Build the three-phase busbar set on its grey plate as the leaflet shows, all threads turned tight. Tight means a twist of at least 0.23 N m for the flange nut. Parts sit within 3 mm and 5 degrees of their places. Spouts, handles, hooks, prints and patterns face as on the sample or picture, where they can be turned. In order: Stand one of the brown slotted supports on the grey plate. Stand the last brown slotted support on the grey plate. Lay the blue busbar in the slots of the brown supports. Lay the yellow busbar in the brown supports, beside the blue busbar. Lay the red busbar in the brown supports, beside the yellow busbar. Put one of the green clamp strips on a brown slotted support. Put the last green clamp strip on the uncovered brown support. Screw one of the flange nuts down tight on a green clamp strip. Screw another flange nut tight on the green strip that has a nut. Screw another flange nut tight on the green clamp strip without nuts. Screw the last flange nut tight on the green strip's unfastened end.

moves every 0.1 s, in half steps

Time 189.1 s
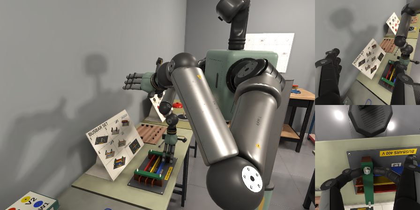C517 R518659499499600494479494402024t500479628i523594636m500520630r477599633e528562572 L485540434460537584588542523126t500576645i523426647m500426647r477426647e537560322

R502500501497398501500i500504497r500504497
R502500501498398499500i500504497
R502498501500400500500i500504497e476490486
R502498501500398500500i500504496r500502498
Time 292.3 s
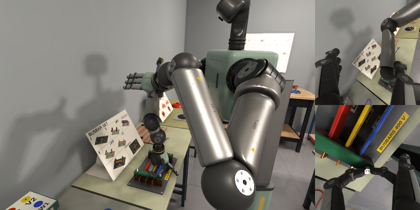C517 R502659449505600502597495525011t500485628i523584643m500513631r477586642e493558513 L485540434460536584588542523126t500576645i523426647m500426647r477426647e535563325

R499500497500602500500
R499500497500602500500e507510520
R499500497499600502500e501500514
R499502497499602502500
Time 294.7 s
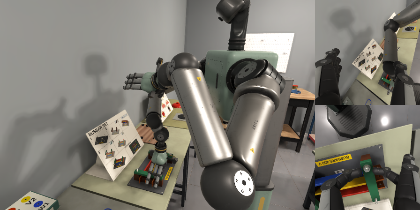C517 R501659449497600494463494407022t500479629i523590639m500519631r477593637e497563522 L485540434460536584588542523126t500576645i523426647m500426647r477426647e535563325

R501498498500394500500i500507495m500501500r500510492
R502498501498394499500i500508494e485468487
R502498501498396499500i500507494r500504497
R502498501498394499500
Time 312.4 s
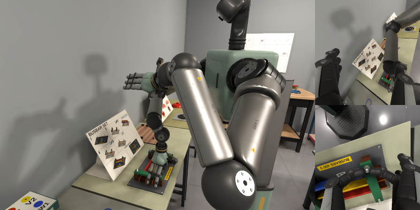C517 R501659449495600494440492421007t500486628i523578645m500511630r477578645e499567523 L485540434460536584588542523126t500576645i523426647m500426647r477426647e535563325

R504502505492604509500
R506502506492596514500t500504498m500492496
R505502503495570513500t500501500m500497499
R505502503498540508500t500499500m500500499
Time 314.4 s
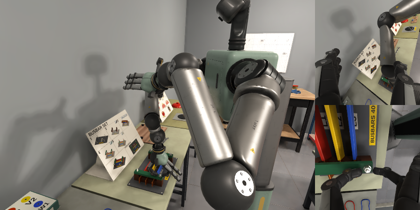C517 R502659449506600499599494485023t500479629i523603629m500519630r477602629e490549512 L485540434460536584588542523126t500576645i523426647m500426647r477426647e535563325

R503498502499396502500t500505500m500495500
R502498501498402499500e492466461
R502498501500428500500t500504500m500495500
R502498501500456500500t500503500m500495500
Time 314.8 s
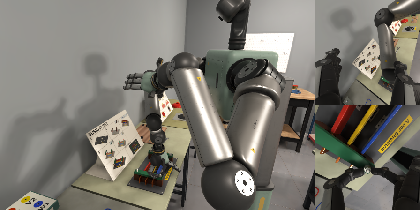C517 R502659449505600503589494545013t500483629i523603629m500514630r477603629e488542504 L485540434460536584588542523126t500576645i523426647m500426647r477426647e535563325

R502500504500480500500t500503500
Rt500503500m500500501
Rt500499499m500499499
Rt500501498i500498501m500495497r500497502
R501498503500504500500t500504497i500495504m500490495r500494505
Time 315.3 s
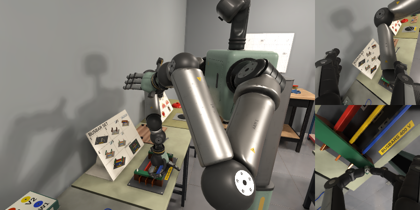C517 R502660449505600503586494550010t500485629i523602630m500513630r477602629e488542504 L485540434460536584588542523126t500576645i523426647m500426647r477426647e535563325

R501498503500516500500t500505497i500494505m500489494r500494505
R500500504499536502500i500494505r500494505
R500500504500566500500t500505497i500494505m500489494r500494505
R501500503500592500500t500505498i500494505m500489495r500493505
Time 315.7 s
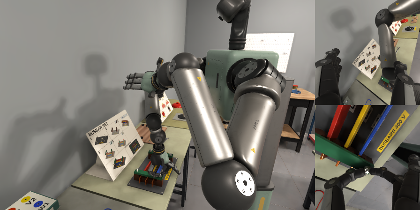C517 R502659450506600501597494524007t500486628i523595635m500511630r477595635e489545508 L485540434460536584588542523126t500576645i523426647m500426647r477426647e535563325

R501500503502604501500i500493505r500493504e508530535
R501500503502608501500i500493504r500493504
R501502503500604500500i500496503r500493504
R501502503500606500500i500495503m500489494r500493504
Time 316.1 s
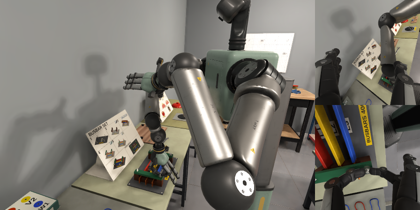C517 R502659449505600497586494449007t500486628i523588640m500511630r477587640e491552515 L485540434460536584588542523126t500576645i523426647m500426647r477426647e535563325

R500502504500606500500i500495503r500493504e515530527
R500502504503608499500i500498501r500493503
R500502504503604499500i500499501r500495503
R500502504502604501500i500498501
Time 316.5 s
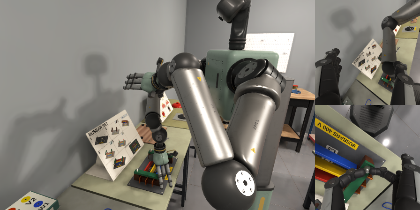C517 R502659449502600494525494403007t500486628i523585642m500511630r477579644e494558520 L485540434460536584588542523126t500576645i523426647m500426647r477426647e535563325

R501502505502604501500i500499500e514528515
R500502507500606500500i500502499
R500502507499608502500i500500499
R502502508497604505500e519530511
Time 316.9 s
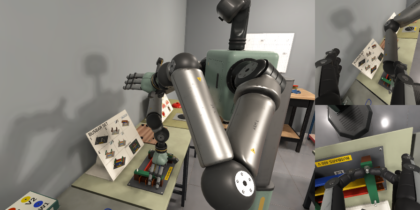C517 R502659449496600494449493415007t500486628i523586642m500511630r477578645e498565523 L485540434460536584588542523126t500576645i523426647m500426647r477426647e535563325

R504504509494604510500i500499500
R504504509492600514500t500503498i500501500m500492496
R505504507493574512500t500501500m500497499
R505502507496542507500t500499500m500499500e506512497
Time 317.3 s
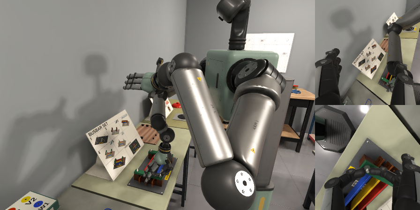C517 R501659449484599494407483466007t500486628i523585642m500512630r477578645e502572524 L485540434460536584588542523126t500576645i523426647m500426647r477426647e535563325

R503502506500506500500m500501500e498498499
R503502506503470495500t500498500e493488505
R502500504506434490500t500498500m500501500
R502500501508406486500t500496500m500503500
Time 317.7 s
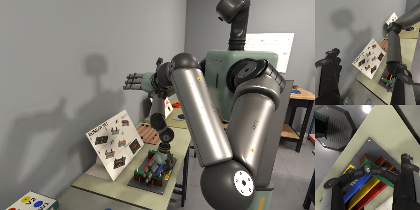C517 R501659450488599494414487450011t500485628i523585643m500514630r477578645e500569524 L485540434460536584588542523126t500576645i523426647m500426647r477426647e535563325

R503500499507396488500t500494500i500507496m500507500r500509495
R503498499504394493500t500495501i500512492m500507500r500514492e479466488
R502498501501394498500i500512491m500506500r500514492
R500498500500396500500t500498501i500510492m500502500r500513491
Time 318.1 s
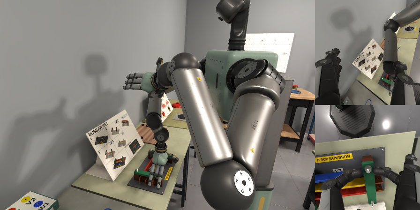C517 R502660450498600494474494404022t500480628i523594636m500520630r477589639e496563522 L485540434460536584588542523126t500576645i523426647m500426647r477426647e535563325

R502498501498396499500i500507494m500499501r500512491e484468488
R502498501498396499500i500508493m500498500r500510492
R502498501497396501500
R502500501497396501500i500506494
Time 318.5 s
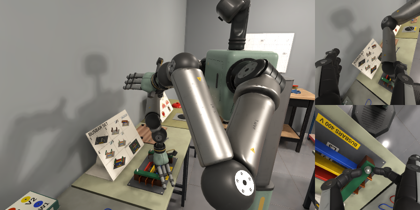C517 R502660450503600494550494413023t500479629i523599633m500520631r477601631e493556519 L485540434460536584588542523126t500576645i523426647m500426647r477426647e535563325

R501498503498394499500i500503497e485466470
R502498501500394500500t500502500i500504497m500498500r500501499
R502498501499394502500t500505500m500495500
R502500501498402499500
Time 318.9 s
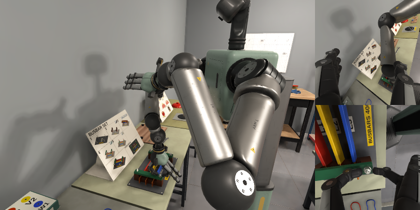C517 R502660450506600498596494474020t500480629i523601631m500518630r477602629e490550513 L485540434460536584588542523126t500576645i523426647m500426647r477426647e535563325

R501498503498426499500m500495500e491474472
R502498501500454500500t500503500m500495500
R502498504499478502500t500503500
Rt500503500m500497500
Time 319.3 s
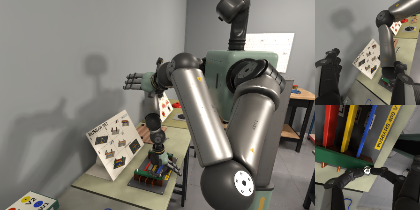C517 R502660450506600501599494513011t500484629i523603629m500513631r477602629e489546508 L485540434460536584588542523126t500576645i523426647m500426647r477426647e535563325

R501500503500500500500t500499500m500499500
Rt500501498i500498502m500495497r500498502
Rt500504497i500494505m500491495r500495504
R502498501500504500500t500506496m500489494r500494505
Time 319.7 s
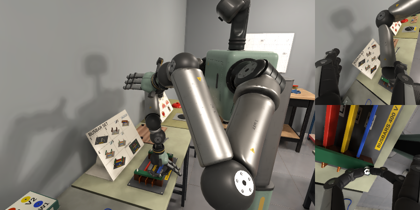C517 R502660450506600501599494514010t500484629i523601631m500512630r477601630e489546508 L485540434460536584588542523126t500576645i523426647m500426647r477426647e535563325

R502498501500518500500i500494505r500494505
R502498501500538500500t500507496i500494505m500489494r500494505
R502498501500568500500i500494505r500493505
R502498501502592501500i500493505r500493505
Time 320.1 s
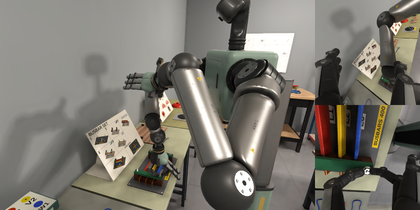C517 R502660450506600499599494484010t500484629i523594636m500512630r477594636e490549512 L485540434460536584588542523126t500576645i523426647m500426647r477426647e535563325

R502498501502602501500r500493504e511528529
R502498501500604500500r500493504
R501498503500604500500i500497502r500493504
R501500503502604501500t500506497i500497502m500489494r500493504
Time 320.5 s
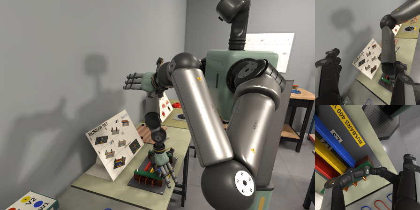C517 R502660449504600495560494420008t500486628i523589640m500512630r477586641e493555518 L485540434460536584588542523126t500576645i523426647m500426647r477426647e535563325

R501500503502606501500r500493504e515528518
R500500504500604500500
R501500505500604500500
R501500505502606501500e514528508
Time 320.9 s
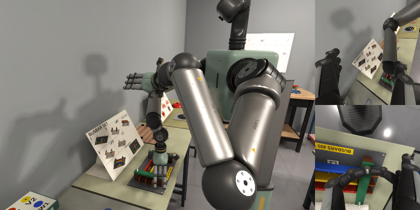C517 R502659449499600493486493401007t500486628i523586642m500512630r477579645e496562522 L485540434460536584588542523126t500576645i523426647m500426647r477426647e535563325

R503500506499606502500
R504500505496604502500
R506502506492606509500e519530511
R506502506492600514500t500503498m500491495
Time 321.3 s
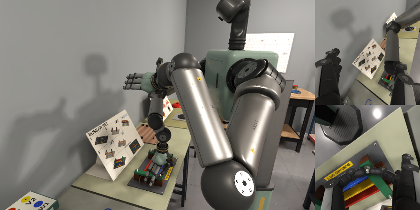C517 R501659449491599493420489441007t500487628i523586642m500512631r477579645e500568524 L485540434460536584588542523126t500576645i523426647m500426647r477426647e535563325

R506502506495574513500t500501500m500497499
R506500506498542508500t500499500m500501500
R504500505499506502500
R502500504500472496500t500498500m500501500
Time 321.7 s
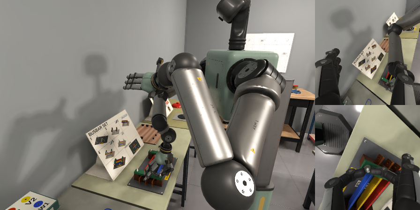C517 R502659450483598495406482471009t500486628i523586642m500513631r477579645e502572524 L485540434460536584588542523126t500576645i523426647m500426647r477426647e535563325

R502500504504438489500t500498500m500501500
R502498501508414486500t500496500m500503500e480468495
R501498498509404489500t500494501i500506496m500507500r500509495
R501498498506404494500i500511492m500507500r500514492
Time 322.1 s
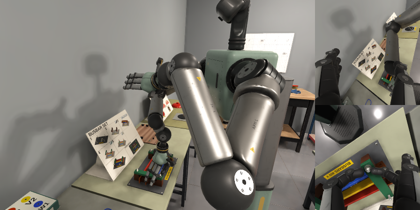C517 R502659450494600494435492424015t500483628i523587641m500516631r477580645e498566523 L485540434460537584588542523126t500576645i523426647m500426647r477426647e535563325

R502498501502404497500i500512491m500504500r500517489
R502498501499404497500i500511491m500501500r500513491e483470493
R502498501498402499500m500499500r500511491
R500498500497402501500i500505496r500508494
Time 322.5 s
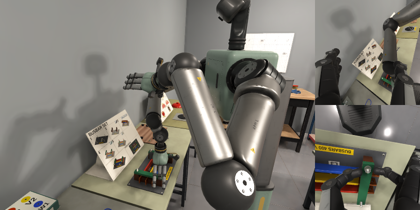C517 R502659450500600494501494400023t500480629i523600632m500520631r477597634e495560521 L485540434460536584588542523126t500576645i523426647m500426647r477426647e535563325

R502498501498402499500
R501498503500404500500e484468479
R502498501499404502500
R502498501499408502500
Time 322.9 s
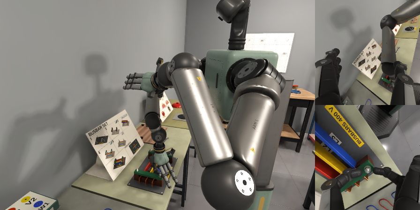C517 R502659449504600495567494426022t500479629i523602629m500519631r477602629e492554517 L485540434460536584588542523126t500576645i523426647m500426647r477426647e535563325

R502502501501432503500
R502504501502458504500
R502502504502480501500
R501500503500494500500
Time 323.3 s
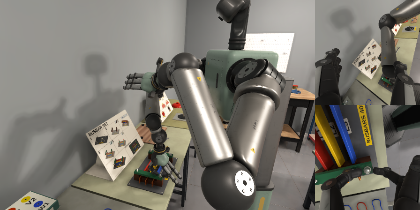C517 R502660449503600498589496455022t500479629i523602629m500519631r477602629e491552514 L485540434460536584588542523126t500576645i523426647m500426647r477426647e535563325

R501500503
hold
R503498502500502500500
R503498502501510503500
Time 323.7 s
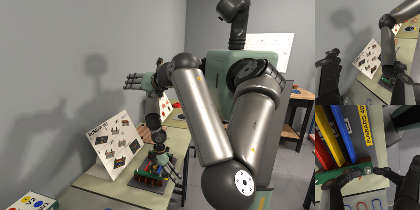C517 R502660450503600498589497454022t500479629i523602629m500519631r477602629e491552514 L485540434460536584588542523126t500576645i523426647m500426647r477426647e535563325

R502498501501518503500t500501500m500498500
R503496499501520503500t500504500m500495500e500500493
R502496501501518503500
R502498501t500504500m500495500
